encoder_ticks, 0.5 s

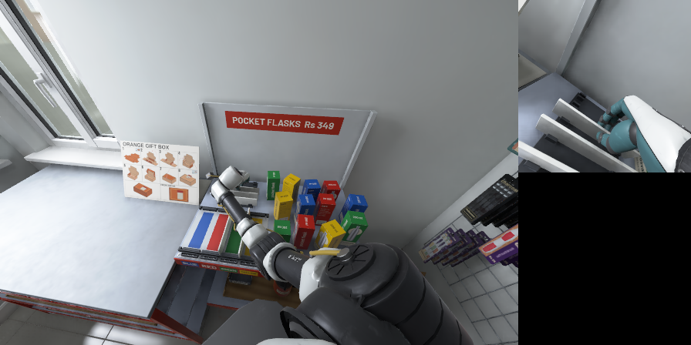R joints 31 7 67 -27 -67 50, 597 -379 49, 8 -9 -99, 66 -74 12, 1, tips 15 38 124, 23 54 125, 6 54 125, -10 41 57, -21 41 52. Torso joints 422. Base. Head -40 40. Camera 60 -58 674, 58 -49 -65, -64 -77 0
2397,2128,2815,1746,1280,2614,1,15,38,124,23,54,125,6,54,125,-10,41,57,-21,41,52,422,0,0,2048,1593,2505

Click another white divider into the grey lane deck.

2407,2143,2912,1802,1206,2521,0,16,45,122,22,50,124,6,51,123,-10,43,56,-21,41,52,422,0,0,2048,1595,2505
